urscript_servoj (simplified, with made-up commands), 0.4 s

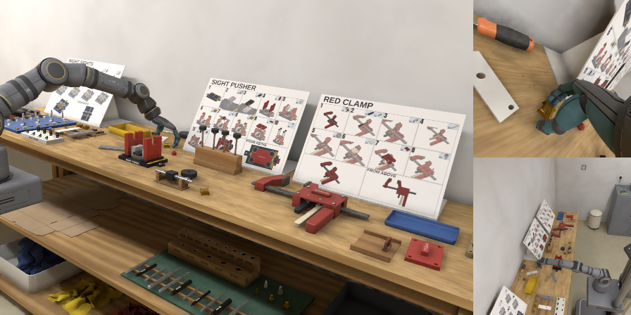R joints -10 58 -31 57 -4 45 53, 664 -128 12, -1 0 -100, 60 -80 0, 40, tips 13 13 104, 20 65 105, 5 66 105. Torso joints 494. Base. Camera -455 -1148 422, 81 51 -28, 55 -83 7
servoj([-0.1696, 1.0098, -0.5346, 0.9875, -0.0627, 0.7851, 0.9294])
rq_move(129)
set_thumb([0.013, 0.013, 0.104])
set_index([0.020, 0.065, 0.105])
set_middle([0.005, 0.066, 0.105])
set_torso([0.494])
set_base([0.000, 0.000, 0.0000])

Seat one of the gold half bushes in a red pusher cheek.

rq_move(174)
set_thumb([0.013, 0.020, 0.104])
set_index([0.020, 0.059, 0.105])
set_middle([0.005, 0.057, 0.105])
